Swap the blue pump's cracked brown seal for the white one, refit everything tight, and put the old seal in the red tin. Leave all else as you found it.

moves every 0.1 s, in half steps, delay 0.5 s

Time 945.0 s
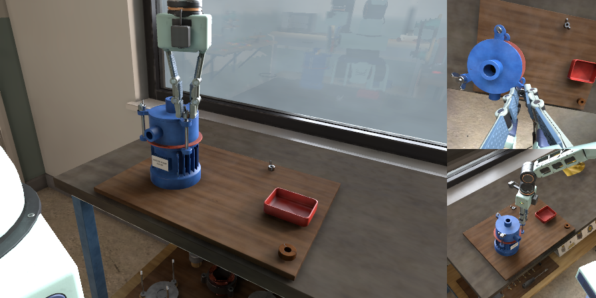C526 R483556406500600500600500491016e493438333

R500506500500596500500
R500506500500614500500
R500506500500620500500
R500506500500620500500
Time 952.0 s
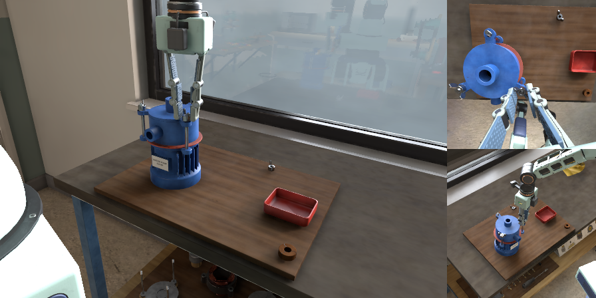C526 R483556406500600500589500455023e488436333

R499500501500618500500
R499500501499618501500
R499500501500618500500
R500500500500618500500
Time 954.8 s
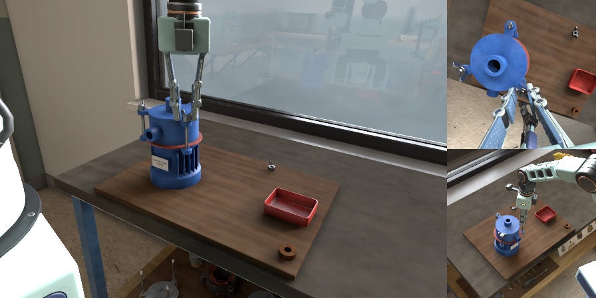C526 R483556406500600500596500527024e446433346

R500500500500382500500
R500500500500382500500
R500500500500382500500
R500500500500382500500
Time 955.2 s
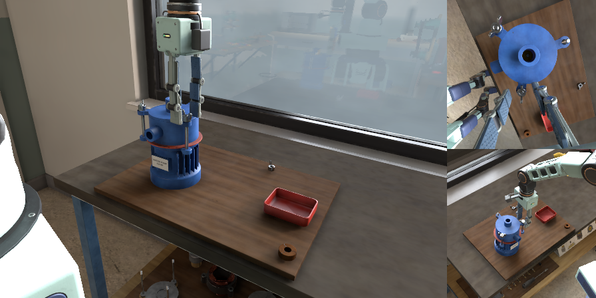C526 R483556406501600500539500592048e453432344

R500500500500384500500
R500500500500382500500
R500500500500380500500
R500500500500382500500
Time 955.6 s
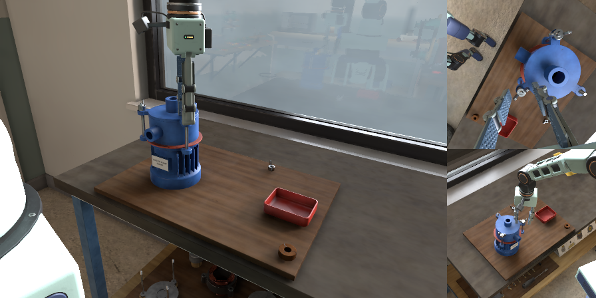C526 R483556406500600500452500588047e460431341

R500500500500382500500
R500500500500382500500
R500500500500384500500
R500502500501382499500
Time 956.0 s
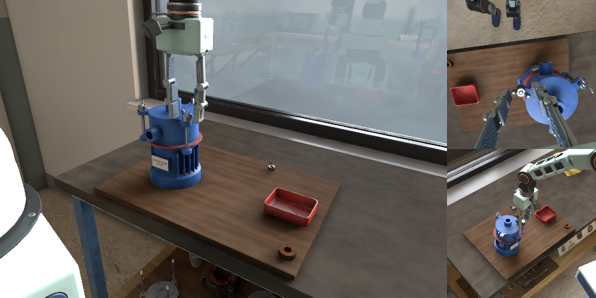C526 R483556406500600500402500517047e466431339

R500502500501384499500
R500500500499380499500
R500498500499384499500
R500500500500382500500
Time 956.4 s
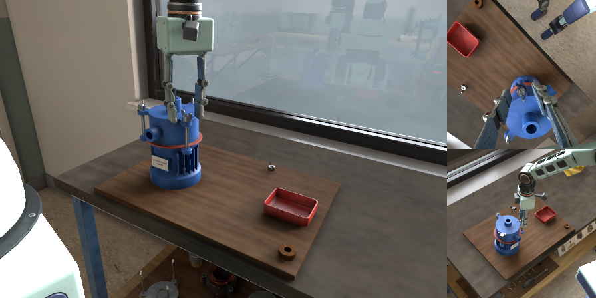C526 R483556406500600500425500433047e473431338

R500500497500384500500
R500500500500384500500
R500502500500382500500
R500500500500384500500
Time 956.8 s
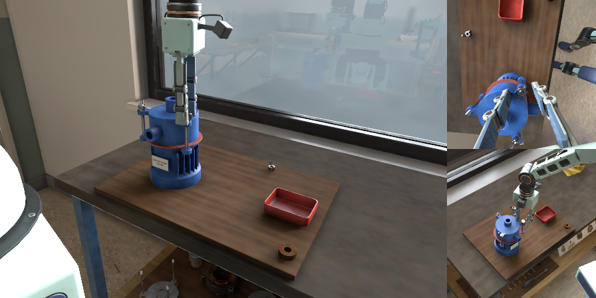C526 R483556406500600500505500400047e480433336

R500500500500388500476
R500500500500432500500
hold
hold
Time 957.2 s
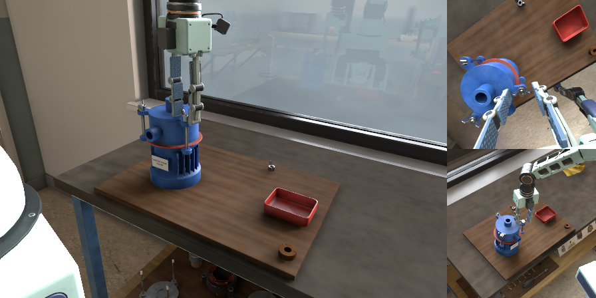C526 R483556406500600500580500441048e488436334

R499500501
hold
hold
hold
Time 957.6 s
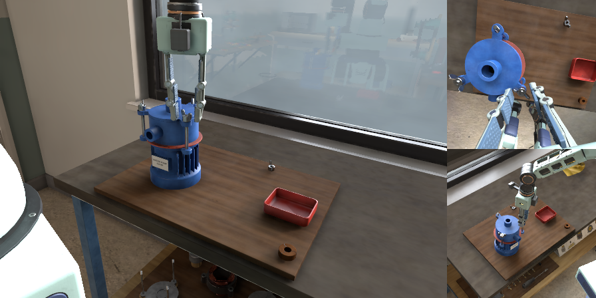C526 R483556406500600500600500490025e493438333

hold
R500500500500546500500
R500500500500594500500
R499500499500612500500
R499500499500612500500
R499500499500612500500
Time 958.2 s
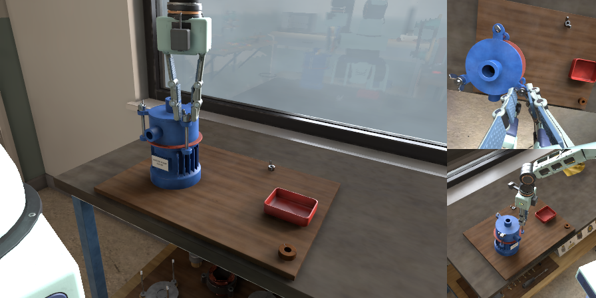C526 R483556406500600500599500490024e493438333

R497500500500614500500
R499500501500612500500
R499500501500612500500
R499500501500612500500
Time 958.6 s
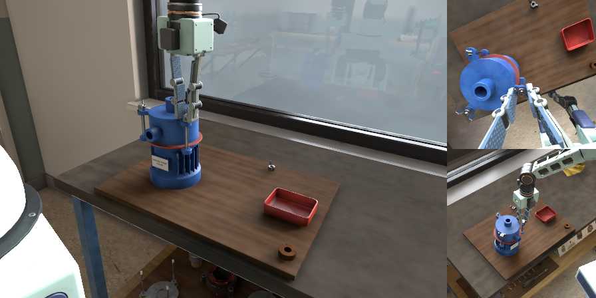C526 R483556406500600500564500424024e486435334

R499500501501614501500
R499500501501614501500
R500500500500612500500
R500500500500612500500
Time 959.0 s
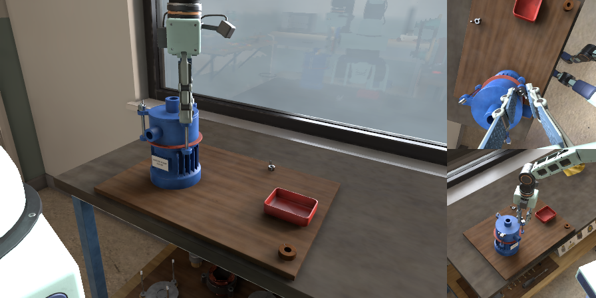C526 R483556406500600500485500401024e479433336

R500500500499612501500
R500500500499612501500
R500500500500612500500
R499500499500612500500
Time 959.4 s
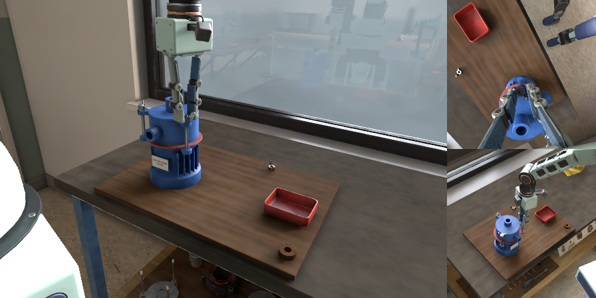C526 R483556406500600500415500447024e472431338

R499500499500614500500e465500510
R499500499499612501500
R499500499500614500490
R499500499500614500490
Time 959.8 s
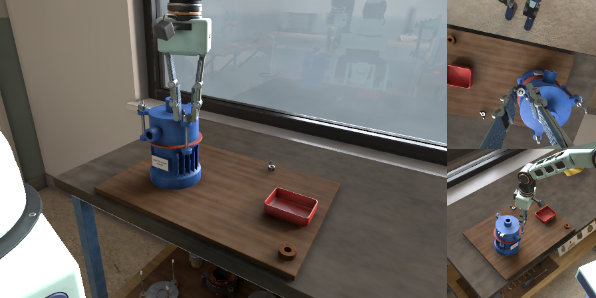C526 R483556406500600500408500538024e466431340

R497500500500614500490
R499500501501612501491
R499500501501610501500
R499500501500612500500
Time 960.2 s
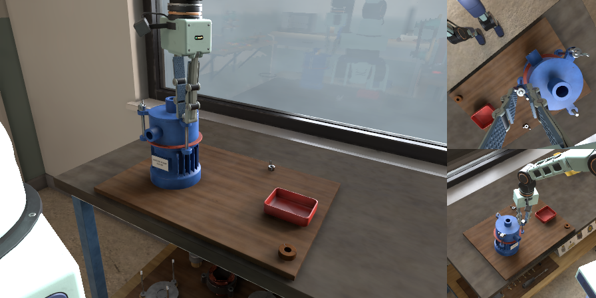C526 R484556406500600500468500595019e459431342

R499500501499614501500
R499500501500612500500
R499500501500612500500
R499500501501612501500
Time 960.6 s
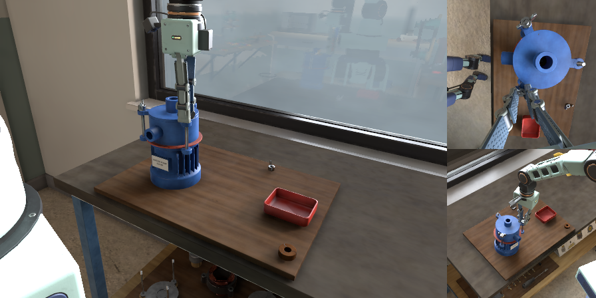C526 R483556406500600500541500591016e453432344

R499500501501616501500
R499500501499614501500e459516516
R497500500499606501500e441528523
R499500501500566500500
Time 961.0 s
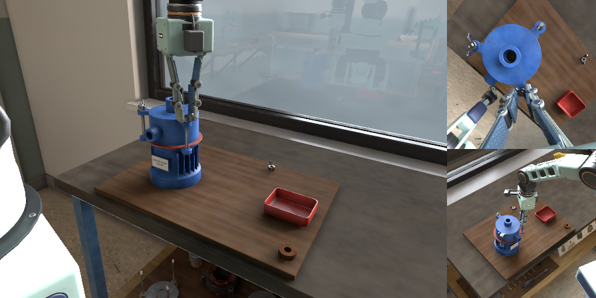C526 R484556406500600500595500531016e447433346

R499500501500528500500e477510509
hold
hold
R499500501500502500518
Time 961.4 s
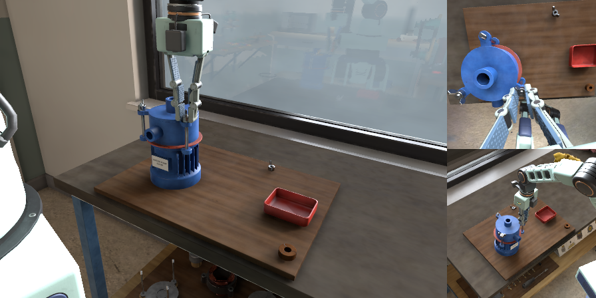C526 R484556406500600500587500451016e438437349

hold
hold
R499500499500502500500
hold
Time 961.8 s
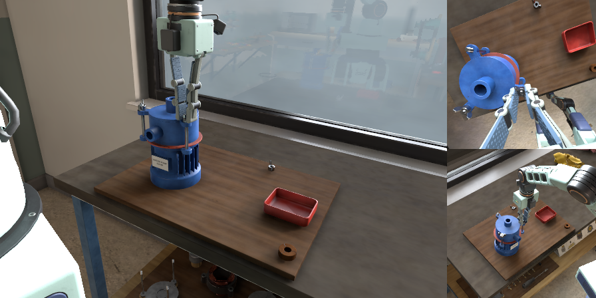C526 R484556406500600500581500442016e435438351

R501500499
R501498499
R501478499e490498493
R500456500500496500500e479496488
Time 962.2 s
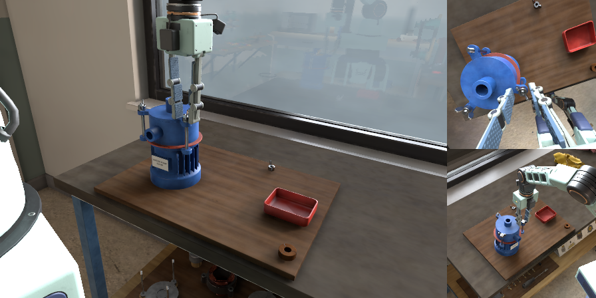C526 R483556406500600500581500441034e435438351

R500438503500474500500e479492485
R504436504500448500500e497484480
R519452510500422500500
R534478517499404499500
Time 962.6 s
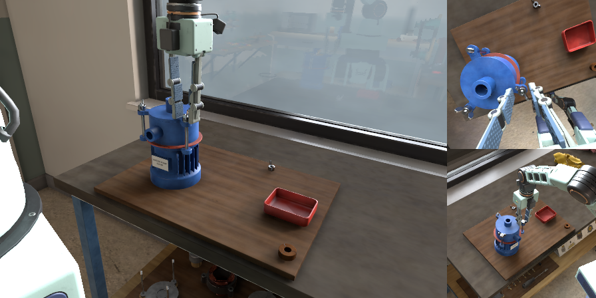C526 R483554406500600500581500441034e434438350

R550506526499398499500
R558530532500394500500
R567550535500394500500
R570560537500394500510
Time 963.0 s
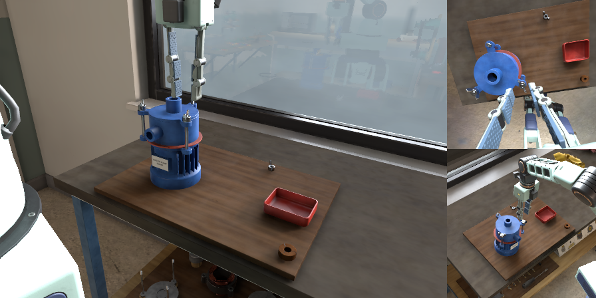C526 R486541408500600500599500483034e434435346

R571566539501394499500
R573568540503394500500
R574570539503394500500
R574570539501394499500
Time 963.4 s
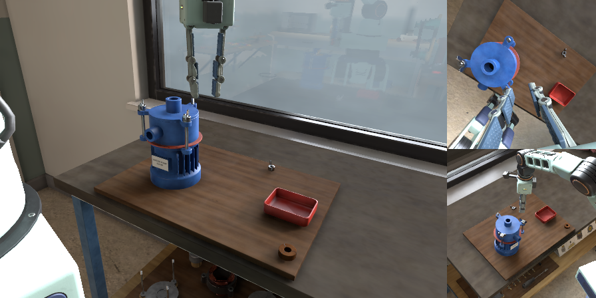C526 R499549415500600499581500559034e447439353

R573568540501394499500
R573568540503394500500
R573572540503394500500
R568570539501398499500
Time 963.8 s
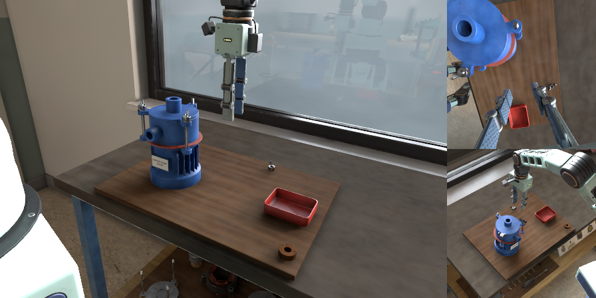C526 R513562422500600499524501597044e465451362

R550566529501410499500
R531564517501422499500
R514550508504444499500
R503530506504466499500
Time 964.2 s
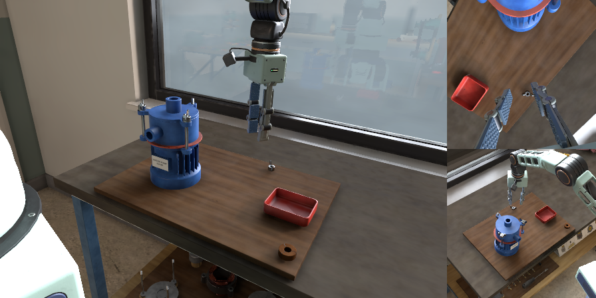C526 R531579431499600499439500579044e483469367

R499514501501484499500
hold
R500500500
R500500500500500500500
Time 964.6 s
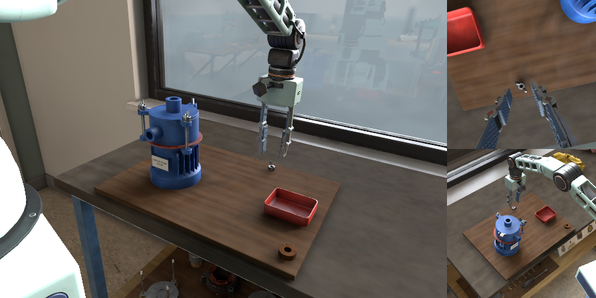C526 R537591435499600500409500542044e492485368

hold
R500502500
R501518499500498500500
R501534499500496500500
R501540499500496500500
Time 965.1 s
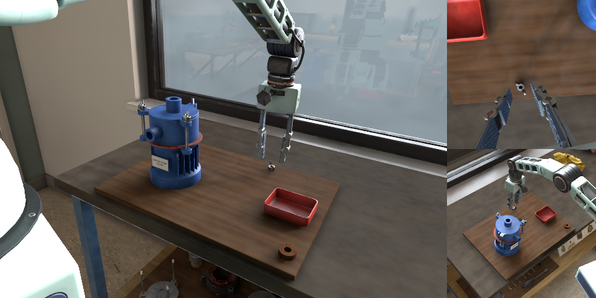C526 R537593435500600500406500535044e493486368

R500530500500498500464
R500516500
hold
hold
hold
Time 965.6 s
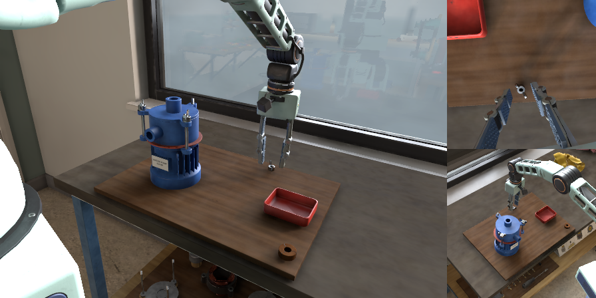C526 R537599435500600500405500533044e493490369

hold
hold
hold
R497474500500494500500
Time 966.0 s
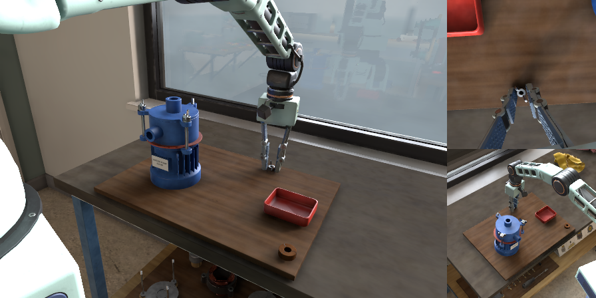C526 R537601435500600500405500532017e494492369

R489444500500482500500
R470422502500450500500
R451420502499416499500
R442426502499396499500
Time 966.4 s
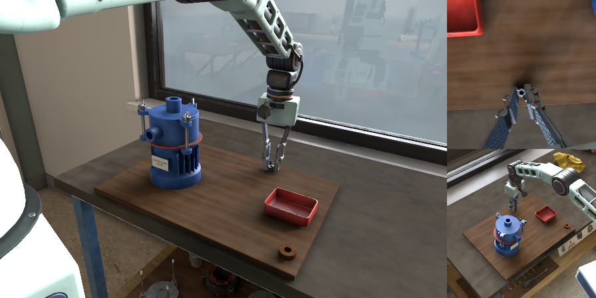C526 R537601435500600500405500532016e494492369

R438436504499388499500
R438444504499386501500
R436442502499384501500
R438442501500386500500
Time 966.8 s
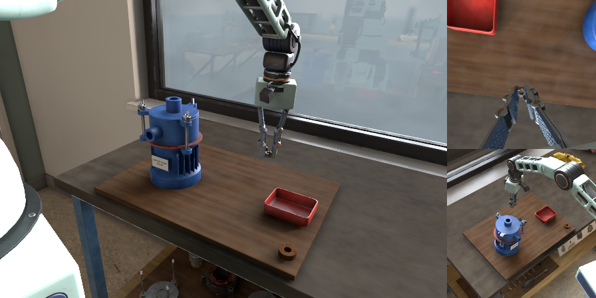C526 R531586435500600501400500496016e491477367

R438442504499386499500e484458482
R436444505499386499500e484464485
R435444504499386501500
R436442502499386501500
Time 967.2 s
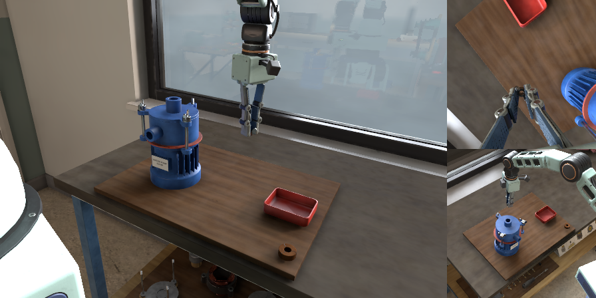C526 R518572436500600500438500421016e488464362

R439442502500386500500
R436442505500384500500
R438446504499388499500
R446452503499402499500
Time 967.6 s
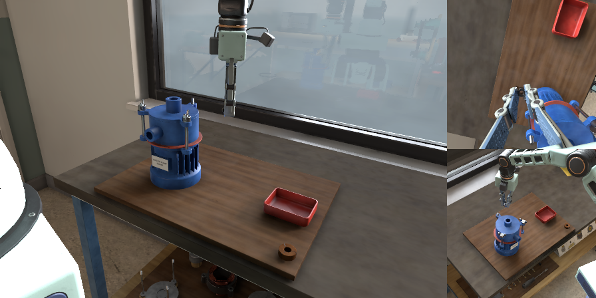C526 R504560437500600500521500402016e485455358

R459468502499426501500
R476492502499454501500
R490512502500478500500
R494514500501492501500
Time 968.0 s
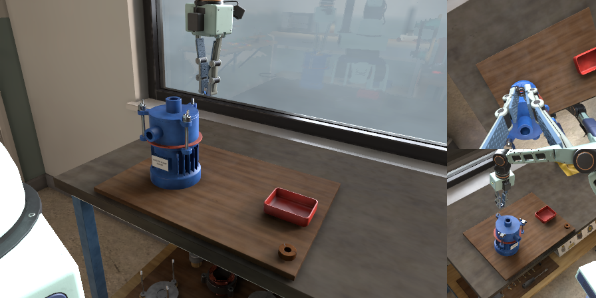C526 R490547438501600500588500452016e484450354

R499506499
hold
hold
R501520501
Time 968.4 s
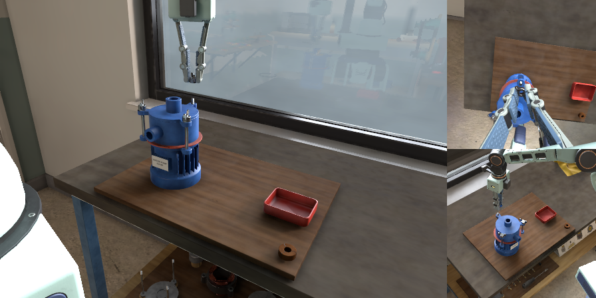C526 R484544438501600500599499489016e483449354

R501538501
R500544500
R500536500
R500528500500500500500
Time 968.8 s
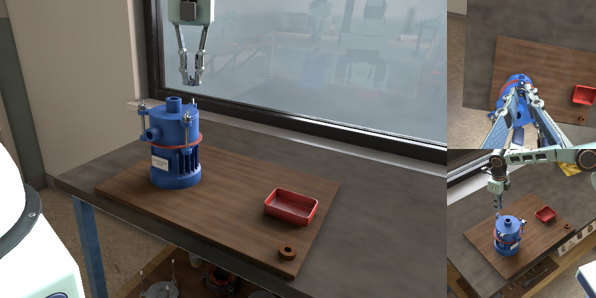C526 R484545438500600501599500490016e484449353

R499524499
R499514499
hold
hold
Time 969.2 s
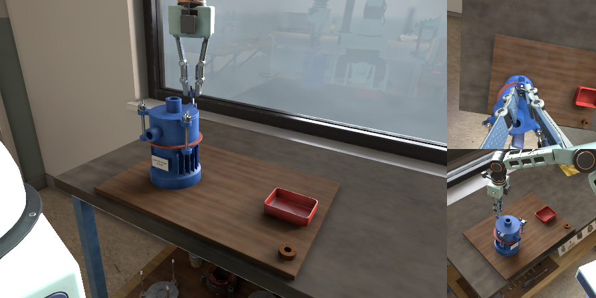C526 R484553438500600500599500490016e485452355

R499506499500550500500
R499504499499600501500
R499504499499618501500
R499504499499618501500
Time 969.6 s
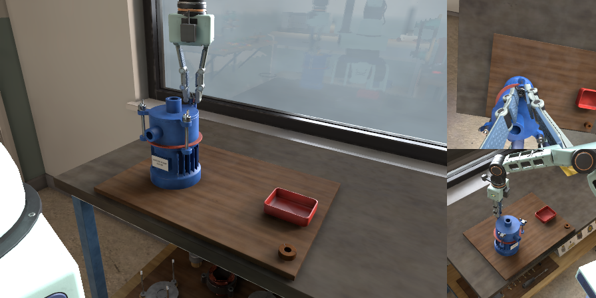C526 R484556438500600500599500490016e485453356

R499504499499620501500
R499504499499620501500
R499504499500618500500
R499504499500620500510
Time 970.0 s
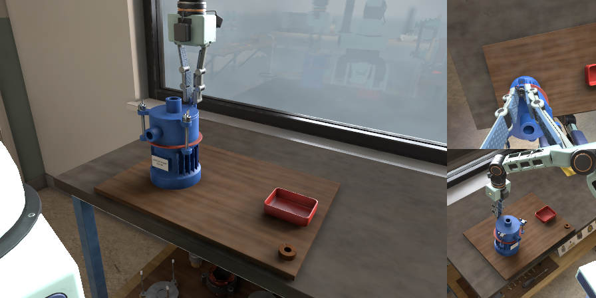C526 R484556438500600500577500436016e481452357

R500504500500620503507e465494507
R500504500500620503500
R500498500500618500500
R500498500500618500500
